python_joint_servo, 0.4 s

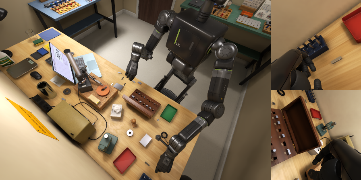R joints 15 11 -14 129 -159 99 157, 406 -136 963, 18 -18 -97, 70 71 0, 4, tips 15 33 125, 15 61 126, 6 43 74, -10 40 66, -22 39 60. L joints 38 32 -30 57 23 -48 31, 619 408 801, 6 2 -100, -95 -32 -6, 10, tips 18 -30 107, 18 -65 108, 6 -44 74, -10 -40 66, -21 -39 59. Torso joints 367. Base. Camera 782 313 1712, -37 -39 -84, -76 64 4
right.servo_j([0.255, 0.191, -0.246, 2.254, -2.783, 1.731, 2.742])
right.gripper.move(0.004)
right.move_thumb(0.015, 0.033, 0.125)
right.move_index(0.015, 0.061, 0.126)
right.move_middle(0.006, 0.043, 0.074)
right.move_ring(-0.010, 0.040, 0.066)
right.move_little(-0.022, 0.039, 0.060)
left.servo_j([0.670, 0.560, -0.528, 0.988, 0.400, -0.831, 0.539])
left.gripper.move(0.010)
left.move_thumb(0.018, -0.030, 0.107)
left.move_index(0.018, -0.065, 0.108)
left.move_middle(0.006, -0.044, 0.074)
left.move_ring(-0.010, -0.040, 0.066)
left.move_little(-0.021, -0.039, 0.059)
torso.move(0.367)
base.move(0.000, 0.000, 0.000)

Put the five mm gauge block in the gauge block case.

right.servo_j([0.248, 0.193, -0.245, 2.271, -2.784, 1.736, 2.745])
left.servo_j([0.657, 0.571, -0.524, 1.016, 0.397, -0.840, 0.549])
left.gripper.move(0.009)
left.move_index(0.017, -0.064, 0.108)
left.move_middle(0.006, -0.043, 0.074)
base.move(0.028, 0.007, -0.073)
